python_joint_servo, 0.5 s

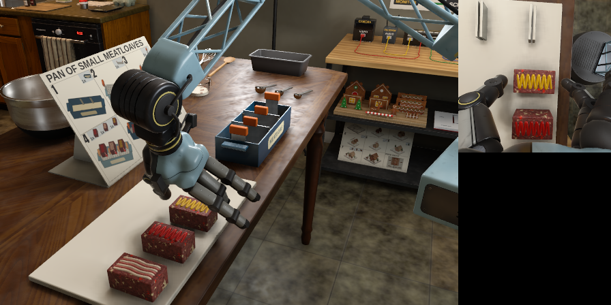R joints -11 57 57 99 116 -82 75, 546 407 73, 12 -40 -91, -96 -29 1, 105, tips 0 -65 176, 30 125 156, 0 63 178, -30 125 156. Torso joints 551. Camera 4 905 562, 59 -66 -46, -75 -66 0
arm.servo_j([-0.186, 1.002, 1.002, 1.731, 2.028, -1.429, 1.318])
arm.gripper.move(0.105)
arm.move_thumb(0.000, -0.065, 0.176)
arm.move_index(0.030, 0.125, 0.156)
arm.move_middle(0.000, 0.063, 0.178)
arm.move_ring(-0.030, 0.125, 0.156)
torso.move(0.551)

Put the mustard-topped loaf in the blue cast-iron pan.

arm.servo_j([-0.193, 1.025, 0.986, 1.735, 2.006, -1.410, 1.332])
arm.gripper.move(0.106)
